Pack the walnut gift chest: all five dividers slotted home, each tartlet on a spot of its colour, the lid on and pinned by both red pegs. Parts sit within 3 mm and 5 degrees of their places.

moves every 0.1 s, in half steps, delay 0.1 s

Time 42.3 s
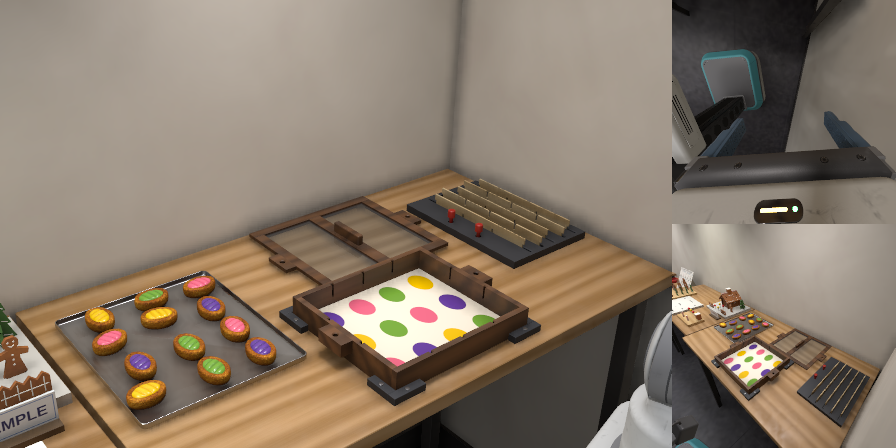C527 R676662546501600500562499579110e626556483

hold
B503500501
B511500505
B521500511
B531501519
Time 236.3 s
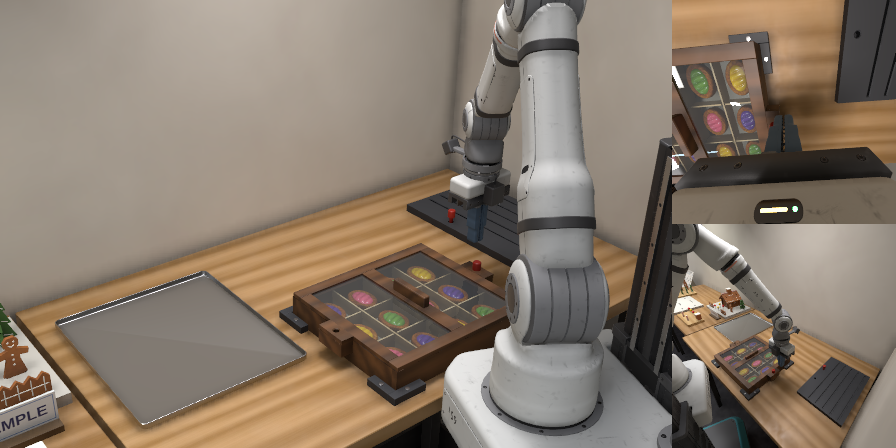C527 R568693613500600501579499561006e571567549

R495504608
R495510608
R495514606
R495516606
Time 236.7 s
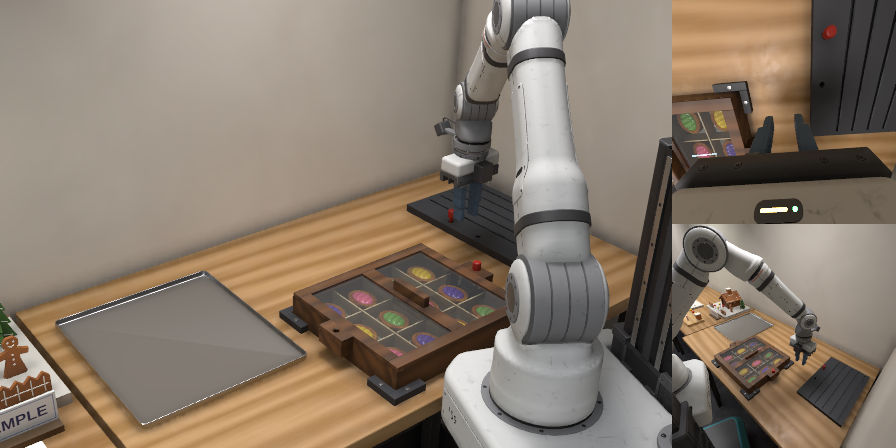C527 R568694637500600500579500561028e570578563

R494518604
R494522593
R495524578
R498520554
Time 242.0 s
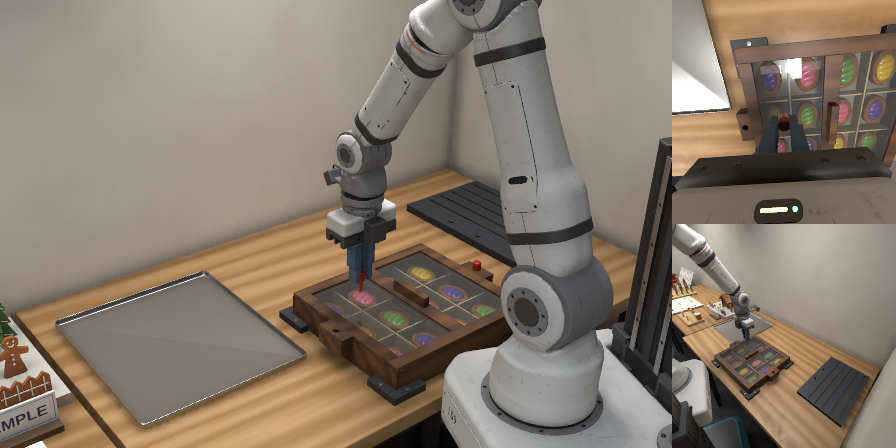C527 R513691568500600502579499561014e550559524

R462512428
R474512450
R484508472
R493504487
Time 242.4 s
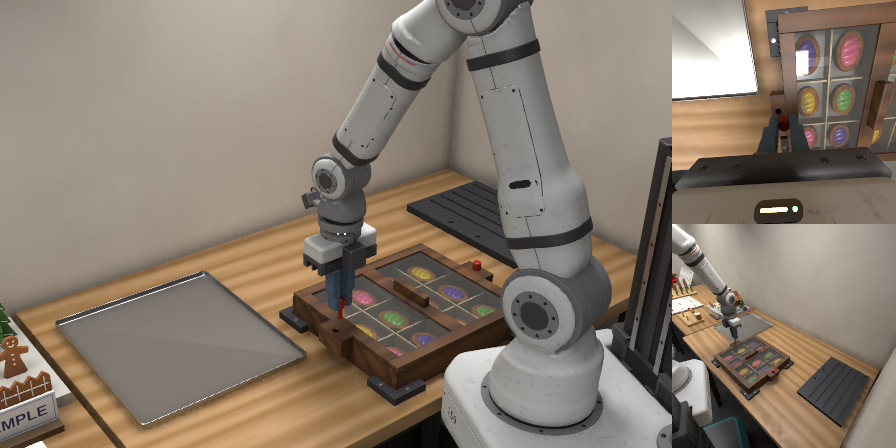C527 R505694553500600501579499561014e546558518

hold
R500500500
hold
R498502501
R499508504
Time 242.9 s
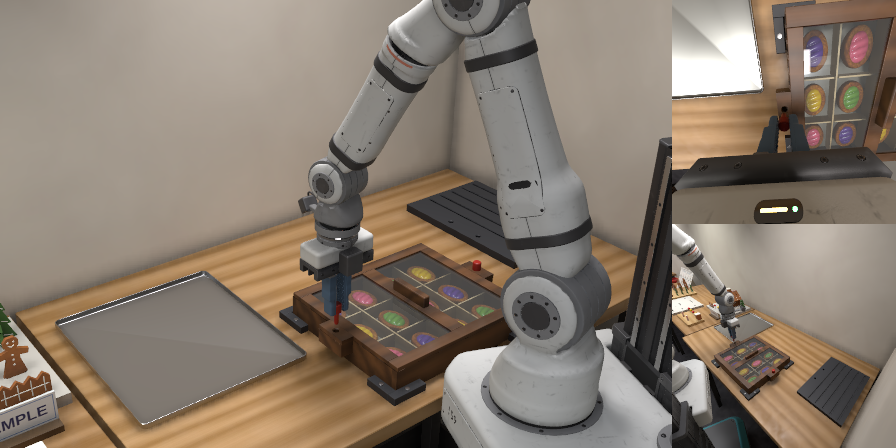C527 R504694551500600501579500561014e545558518

R500516506
R500522506
R501522502
R500522500
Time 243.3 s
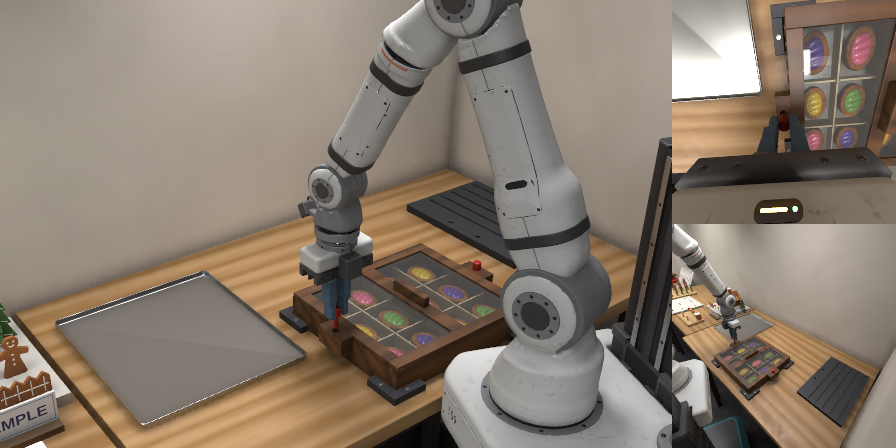C527 R504697552500600501579500561014e543560520

R500520500
R500514500
hold
hold
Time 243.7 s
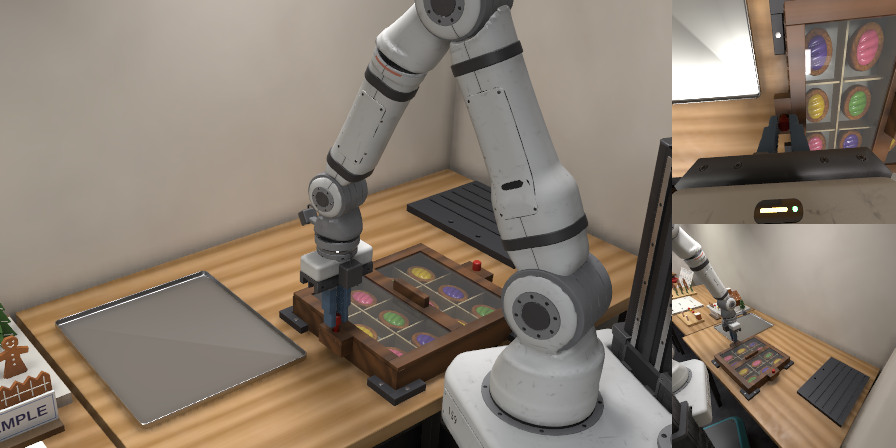C527 R504700552499600501579500561014e540561522

R500506500500500500510
R500506500500500500508
hold
hold
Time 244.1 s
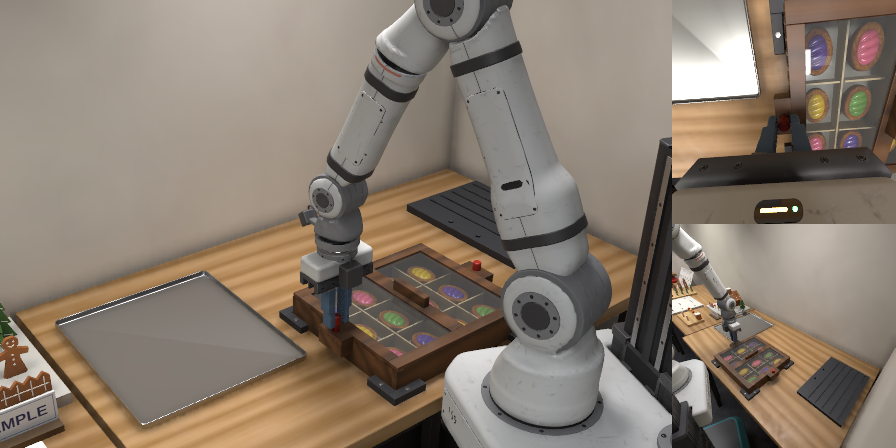C527 R504701552499600501579500561022e540561522

R500498500
R500484500
R501472502
R500468500
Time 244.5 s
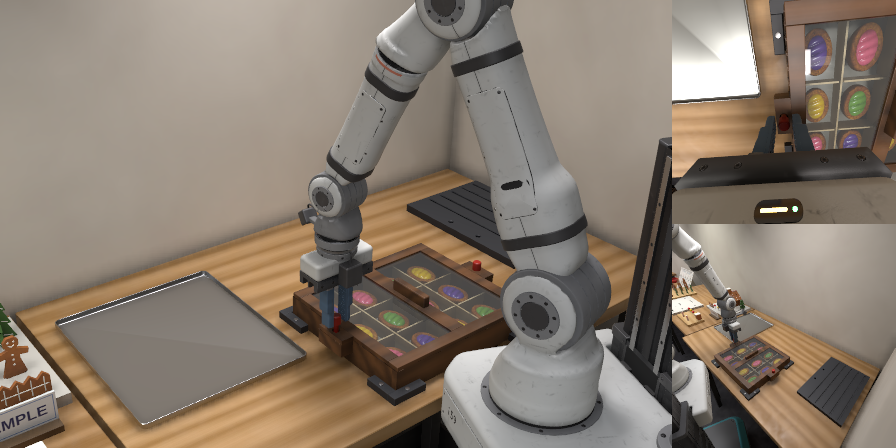C527 R504699552499600501579500561022e541561522

R500472500
R500482500
hold
hold
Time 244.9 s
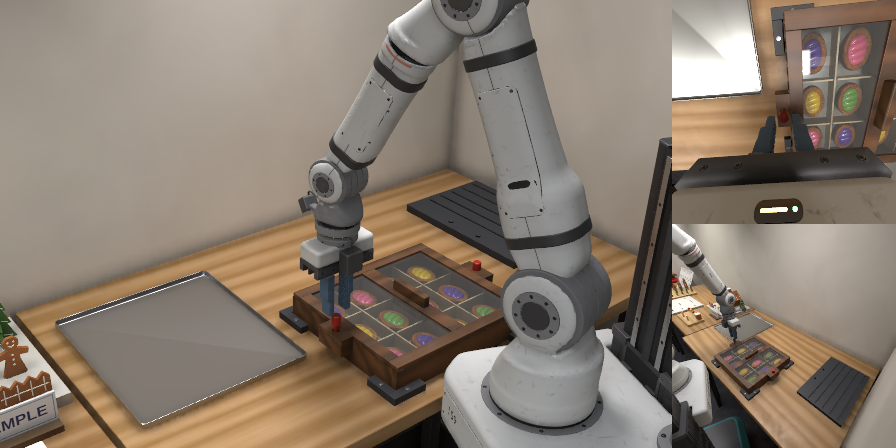C527 R504694552499600501579500561022e545559518

R500500500500500500478
hold
hold
hold
hold
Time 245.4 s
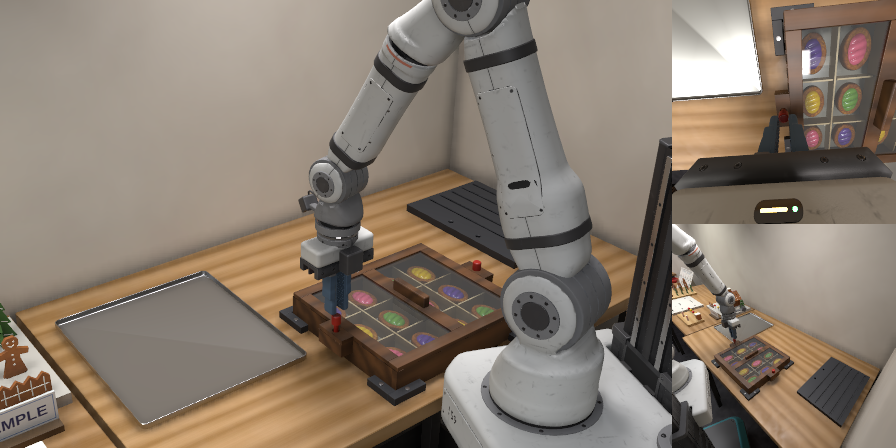C527 R504694552499600501579500561008e545559518

hold
R500502500
R500510500
R500520500
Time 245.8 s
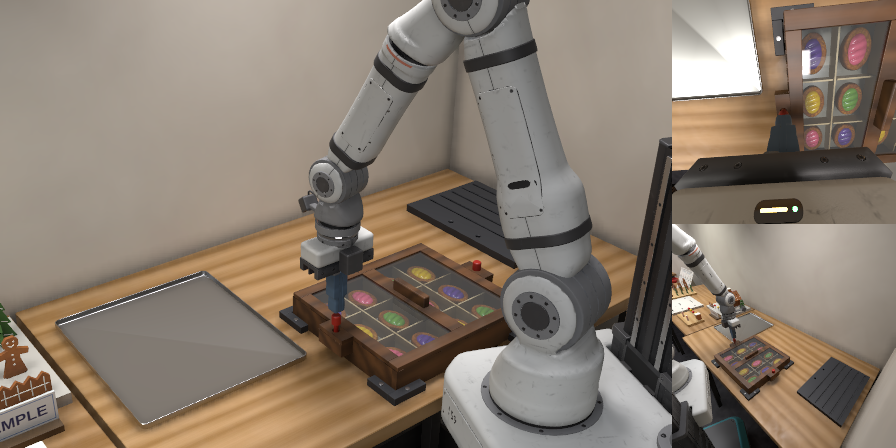C527 R504694552499600501579500561000e545559518

R500526500
R500528500
R500532500
R498530501
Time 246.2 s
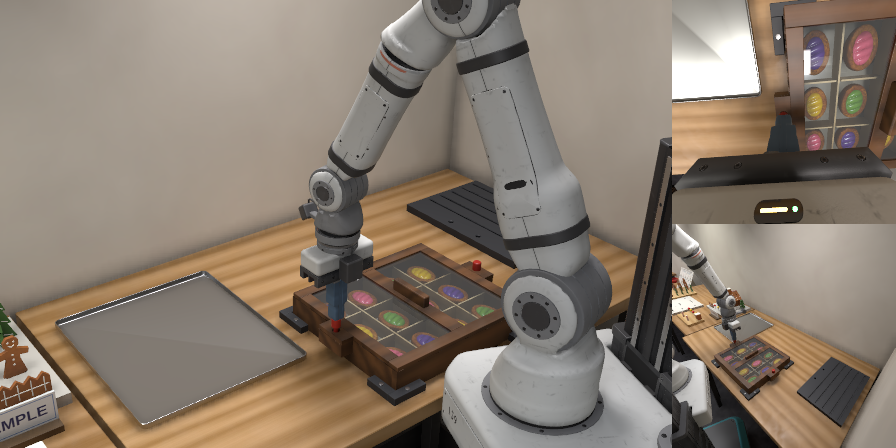C527 R504698552499600501579500561000e542560521

R500522500
hold
hold
R501500502
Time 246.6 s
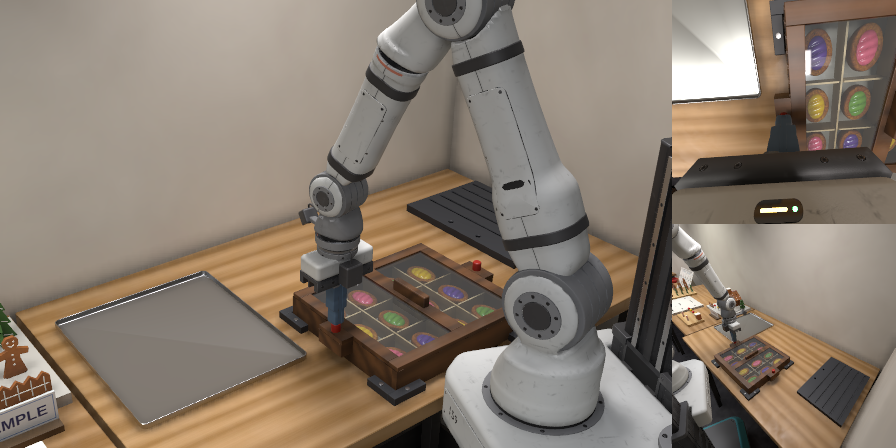C527 R504700552499600501579500561000e541561522

R501478502
R500450500
R501434497500500500540
R500430500500500500540
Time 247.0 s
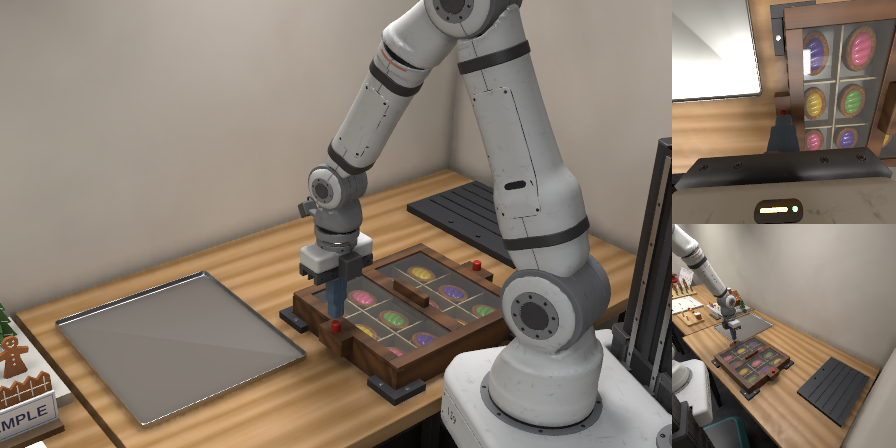C527 R504695552499600501579500561000e545559519

R498432501500500500540
R500432500500500500540
R502436499500500500536
R500450500
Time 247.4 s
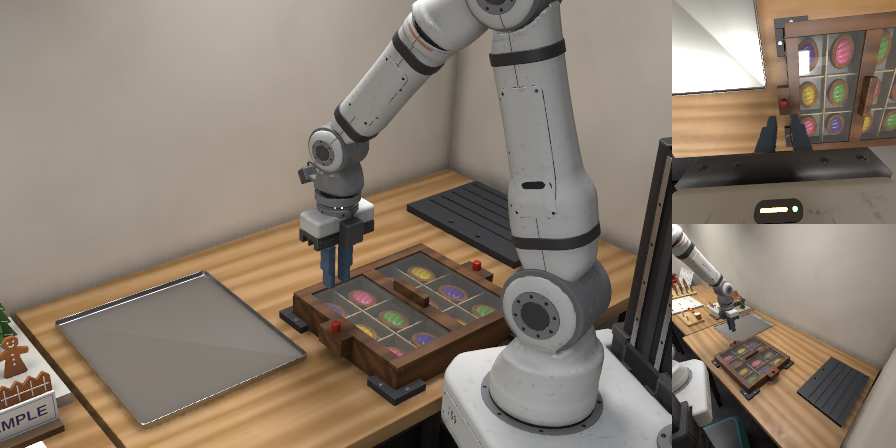C527 R504680552499600501579500561023e555555510

R500468500
R500484500
hold
hold
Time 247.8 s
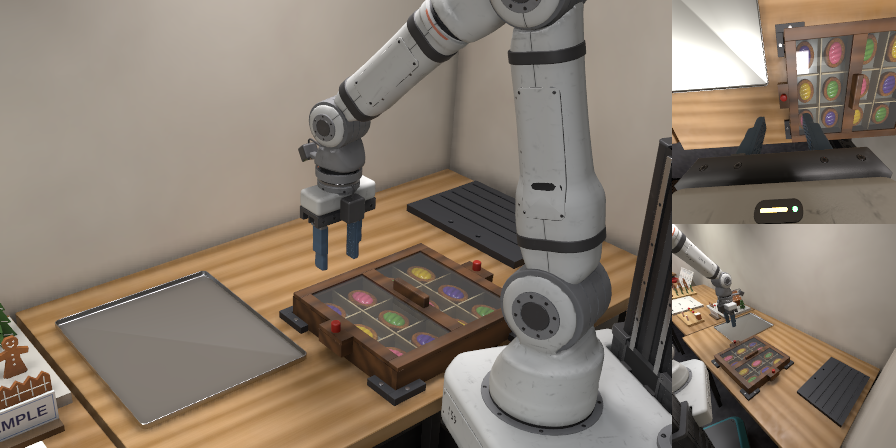C527 R504672552499600501579500561050e560553507

hold
hold
hold
hold
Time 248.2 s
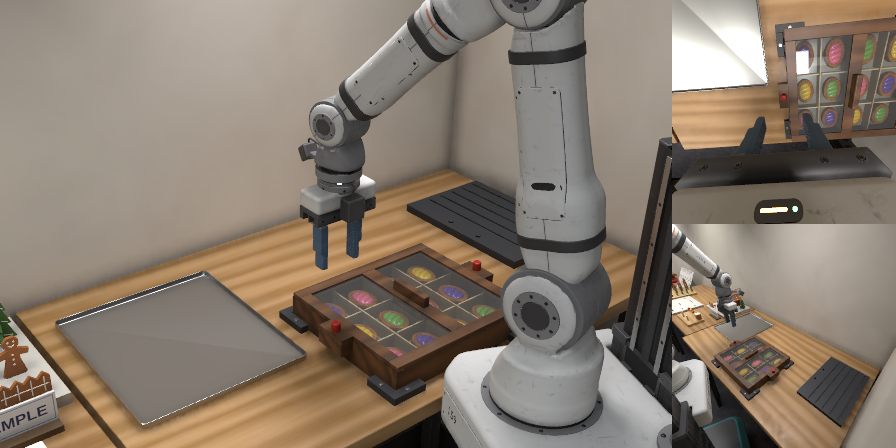C527 R504672552499600501579500561050e560553507

hold
hold
hold
hold
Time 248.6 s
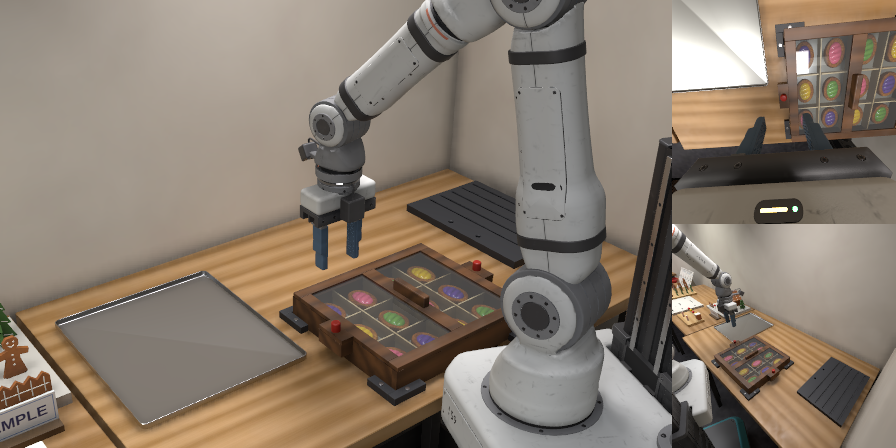C527 R504672552499600501579500561050e560553507

done
